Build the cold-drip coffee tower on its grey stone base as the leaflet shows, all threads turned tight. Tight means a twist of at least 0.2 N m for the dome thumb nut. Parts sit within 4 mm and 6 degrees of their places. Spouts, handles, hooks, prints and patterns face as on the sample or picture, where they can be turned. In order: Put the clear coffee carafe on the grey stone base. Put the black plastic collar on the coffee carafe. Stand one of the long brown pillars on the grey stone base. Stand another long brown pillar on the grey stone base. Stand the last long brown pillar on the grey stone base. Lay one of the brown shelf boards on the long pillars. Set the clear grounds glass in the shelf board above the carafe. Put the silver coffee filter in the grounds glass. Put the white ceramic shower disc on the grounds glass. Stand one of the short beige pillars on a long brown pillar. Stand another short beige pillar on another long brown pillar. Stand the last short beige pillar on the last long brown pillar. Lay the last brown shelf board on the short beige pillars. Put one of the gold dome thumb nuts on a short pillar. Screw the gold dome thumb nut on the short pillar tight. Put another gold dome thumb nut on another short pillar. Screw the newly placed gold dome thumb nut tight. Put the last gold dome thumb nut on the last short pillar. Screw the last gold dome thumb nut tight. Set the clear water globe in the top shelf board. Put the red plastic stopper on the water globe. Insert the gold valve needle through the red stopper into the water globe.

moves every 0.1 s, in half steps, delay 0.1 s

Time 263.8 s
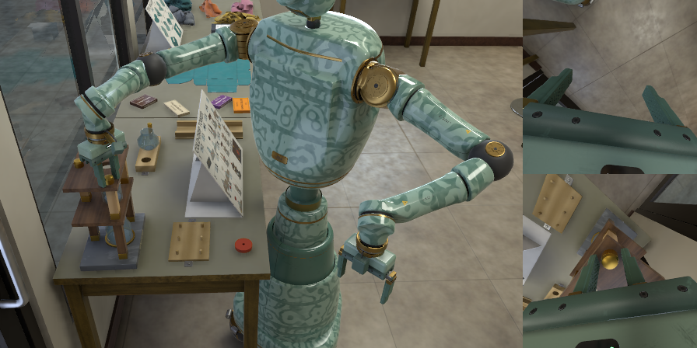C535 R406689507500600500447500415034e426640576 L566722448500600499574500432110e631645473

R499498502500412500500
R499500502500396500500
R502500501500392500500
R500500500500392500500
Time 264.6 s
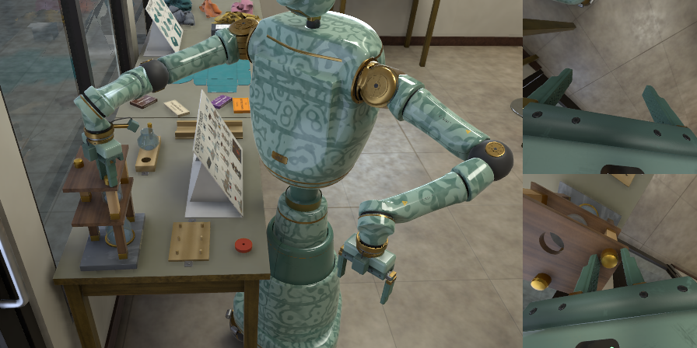C535 R406689507500600500583500444034e428645575 L566722448500600499574500432110e631645473

R499500502500392500500
R499498502500394500500
R500498500500392500500
R502500501499392502500
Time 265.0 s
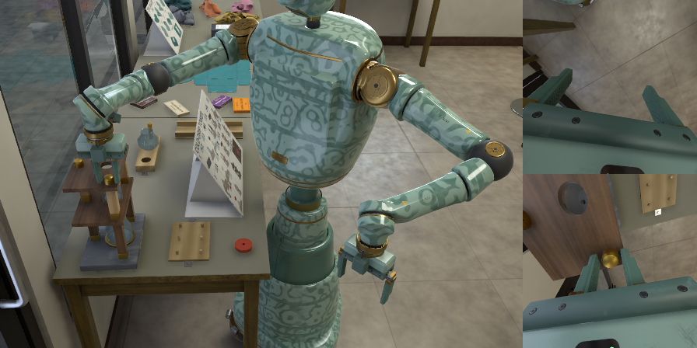C535 R406689507501600500599499511034e429647574 L566722448500600499574500432110e631645473

R502500501499392502500
R499500502500392500500
R500500500500392500500
R500500500500392500500
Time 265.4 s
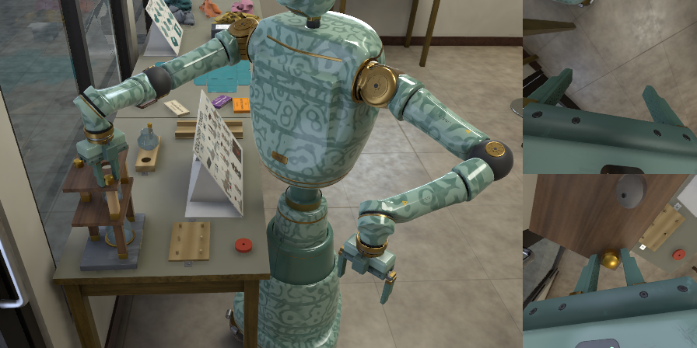C535 R406689507501600500551500586034e430650573 L566722448500600499574500432110e631645473

R500498500499392502500
R502498501499392502500
R501500503500392500500
R500500500500394500500
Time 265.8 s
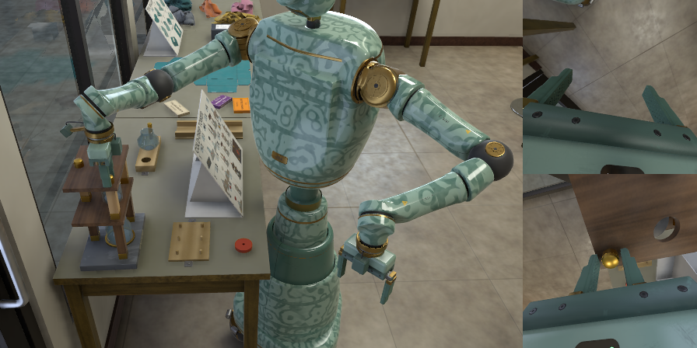C535 R406689507500600500482500598034e431651573 L566722448500600499574500432110e631645473

R500500500500394500500
R500498500500392500500
R500498500499392502500
R502500501499392502500
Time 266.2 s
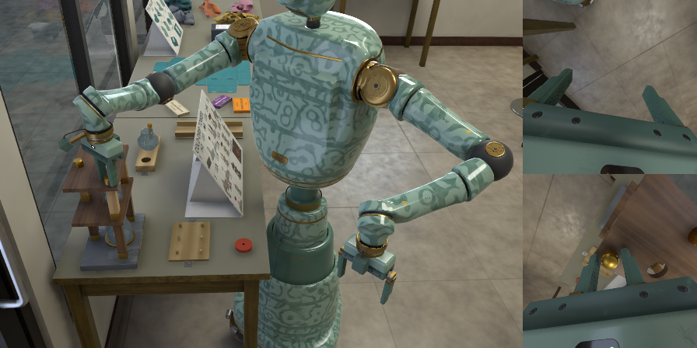C535 R406689507500600500417500555034e432653571 L566722448500600499574500432110e631645473

R501500503500392500500
R499500502500392500500
R500500500500400500500
R500500500500436500500
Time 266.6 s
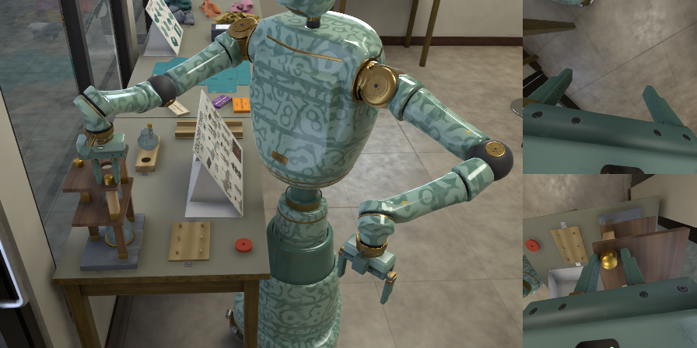C535 R406689507500600500405500470034e434655571 L566722448500600499574500432110e631645473

hold
hold
hold
R502498501500500500466
hold
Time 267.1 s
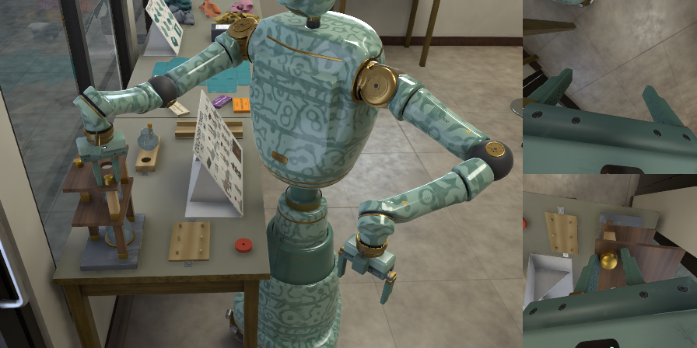C535 R406689507500600500408500461034e434655570 L566722448500600499574500432110e631645473

hold
hold
R499502502
R499506502
R500510500500526500500e505510499
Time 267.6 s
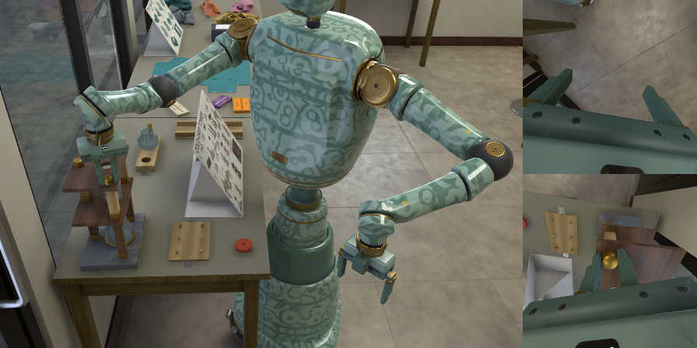C535 R406689507500600500408500460024e434655570 L567722448500600499574500432110e631645473

R500510500500568500500
R500510500500598500500
R499510502501610498500
R499510502501612498500
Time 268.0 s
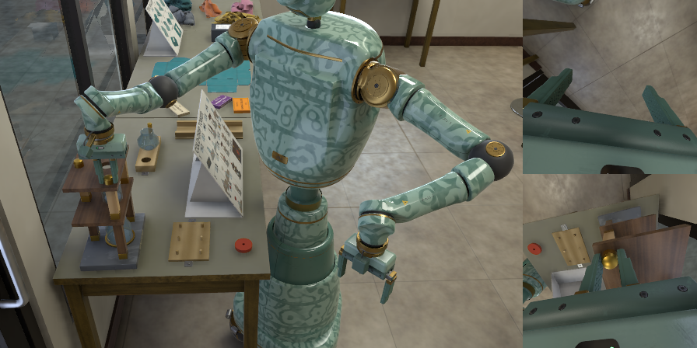C535 R406689507500600500401500512024e434654571 L567722449500600499574500432110e631645473

R499510502501610498500
R502510501500610500500
R502510501500612500500
R500510500501612498500
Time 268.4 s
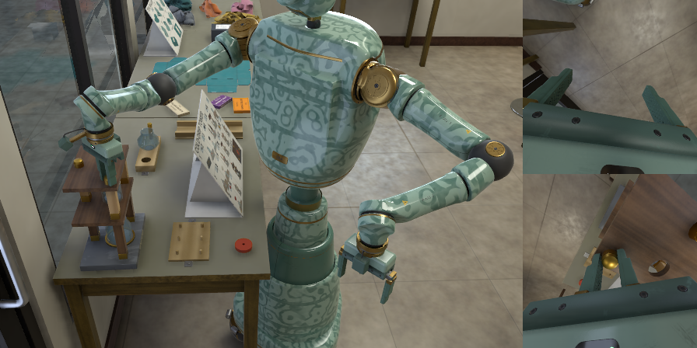C535 R406689507500600499442500581024e432653572 L567722449500600499574500432110e631645473

R500508500501610498500
R500508500501610498500
R500508500501612498500e500500500
R500508500500612500500
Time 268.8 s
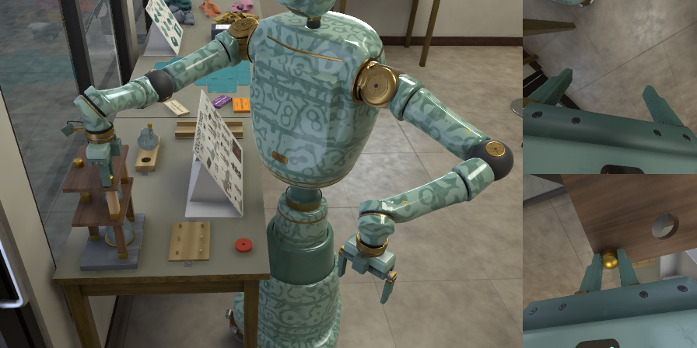C535 R406689507500600500520500598024e431651573 L567722449500600499574500432110e631645473

R503508499500610500500
R501508498500610500500
R501508498501610498500
R501508498500612500500
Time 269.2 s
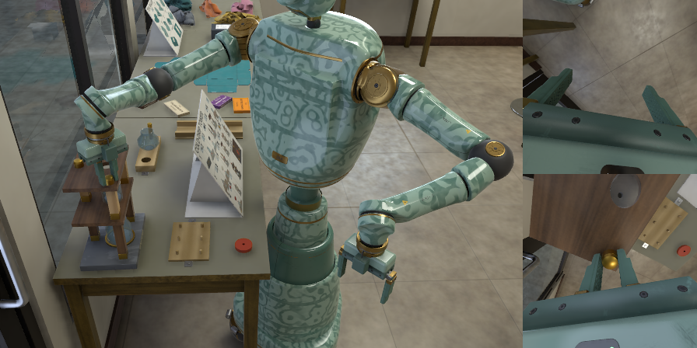C535 R406689507500600500579500561024e430650573 L567722449500600499574500432110e631645473

R500508500500612500500
R500508500498610499500
R500508500498610499500
R500508500500612500500
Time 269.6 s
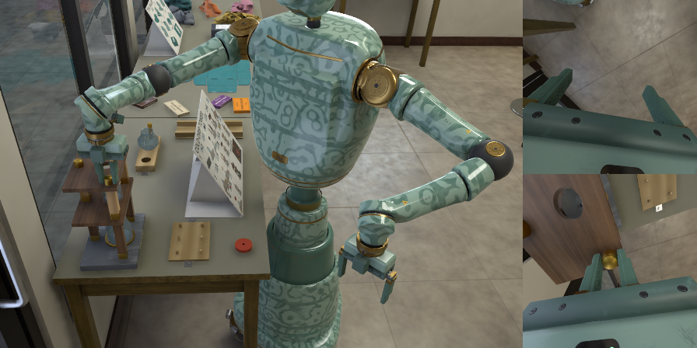C535 R406689507500600500599500483024e429648574 L567722449500600499574500432110e631645473

R500508500501612498500
R500508500501612498500
R500508500500610500500
R500508500500610500500
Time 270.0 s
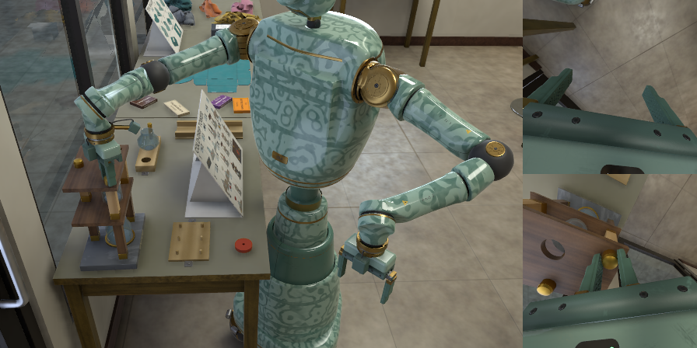C535 R406689507500600500554500416024e428645575 L567722449500600499574500432110e631645473

R500508500500612500500
R500508500500612500500e499498502
R500508500498610499500
R500506500498586499500
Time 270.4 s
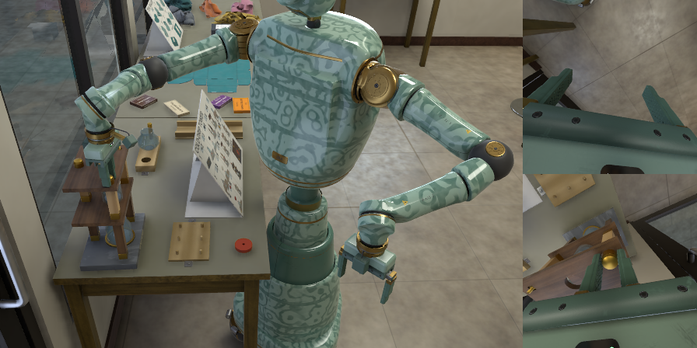C535 R406689507500600500475500403024e427643575 L567722448500600499574500432110e631645473

R499500502501544498500
hold
R500498500500502500500
hold
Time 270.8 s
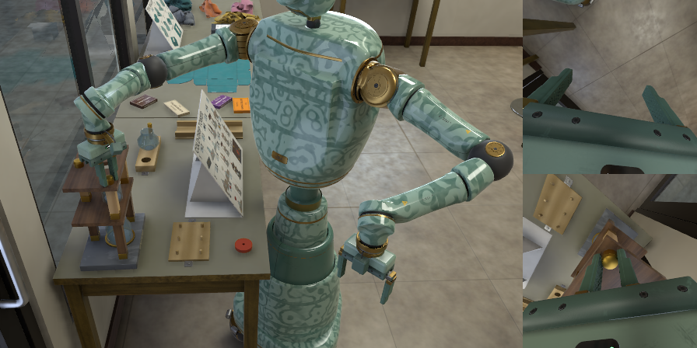C535 R406690507500600500440500420024e427642576 L566723448500600499574500432110e631645473

hold
R500498500500492500510
R500498500500478500500
R500498500500446500500
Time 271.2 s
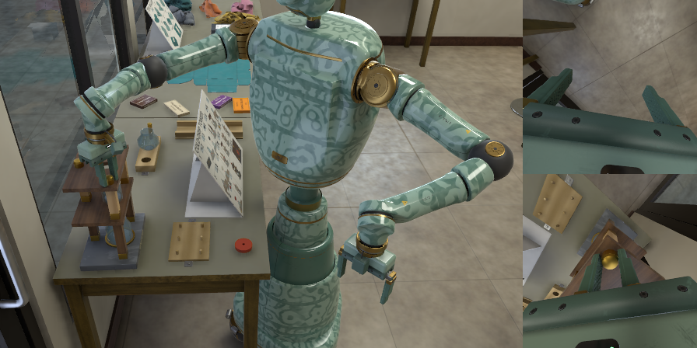C535 R406689507500600500444500417034e427642576 L566722448500600499574500432110e631645473

R499500502500412500500
R501500503500396500500
R502500501500394500500
R500500500500394500500
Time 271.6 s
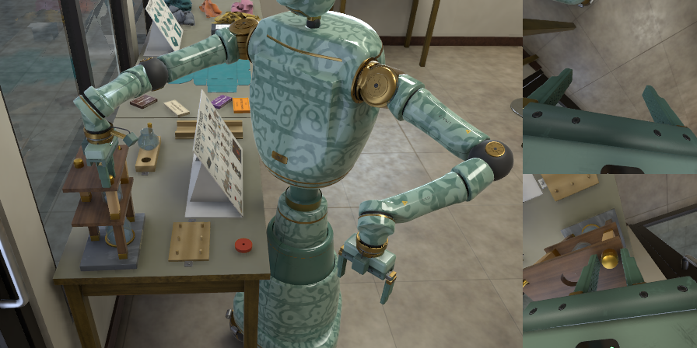C535 R406689507500600500505500400034e427644575 L566722448500600499574500432110e631645473

R500500500500394500500
R502500501500394500500
R500498500499394502500
R500498500499394502500
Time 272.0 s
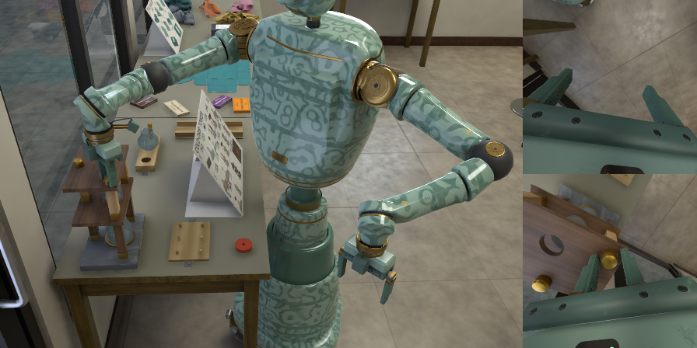C535 R406689507500600500575500434034e428646575 L566722448500600499574500432110e631645473

R501500503500394500500
R501500503500394500500
R500500500500394500500
R500500500500394500500
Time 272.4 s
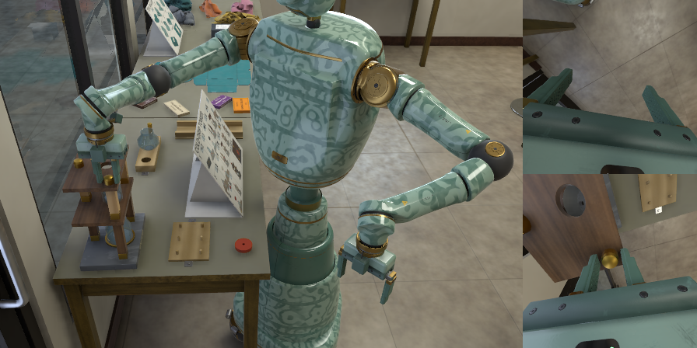C535 R406689507500600500598500518034e430649574 L566722448500600499574500432110e631645473

R500500500500394500500
R500498500500394500500
R500498500499394502500
R502500501499394502500
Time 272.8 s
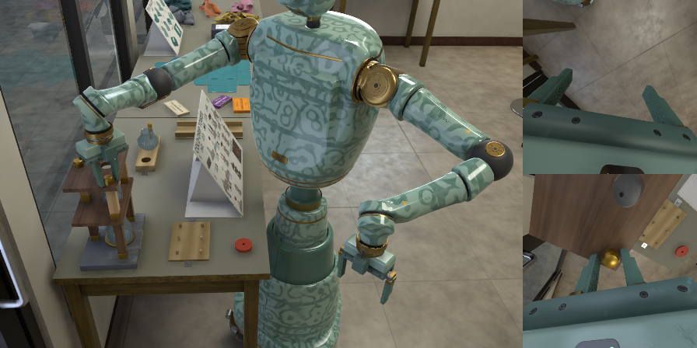C535 R406689507500600500556500583034e431650573 L566722448500600499574500432110e631645473

R502500501500402500500
R499500502500438500500
hold
hold
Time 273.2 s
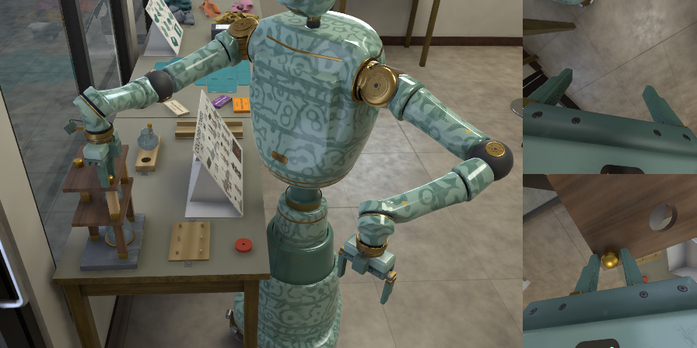C535 R406690507500600500512500599034e431652572 L566722448500600499574500432110e631645473

hold
R502498501500500500466
hold
hold
hold
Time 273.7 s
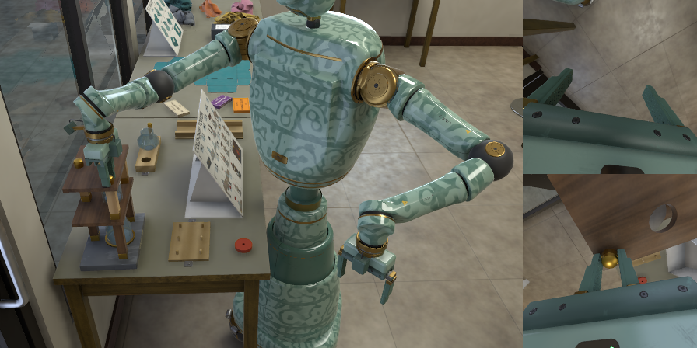C535 R406689507500600500512500599025e431652573 L566722448500600499574500432110e631645473

R500502500
R500508500
R500510500500522500500
R500510500500558500500e502508501
R500510500500584500500
